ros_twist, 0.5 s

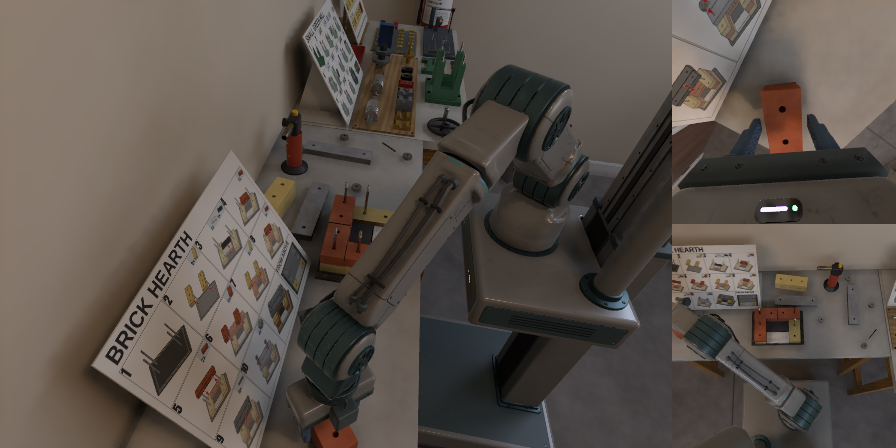R 415 496 48, 0 0 -100, -77 -63 0, 65. Base. Camera 397 753 683, 8 -73 -68, -98 -17 6

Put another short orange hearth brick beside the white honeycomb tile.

twist: {linear: {x: 0.000, y: 0.000, z: -0.003}, angular: {x: 0.00, y: 0.00, z: 0.00}}
gripper: {position: 0.025}
cmd_vel: {linear: {x: 0.000, y: 0.000}, angular: {z: 0.000}}
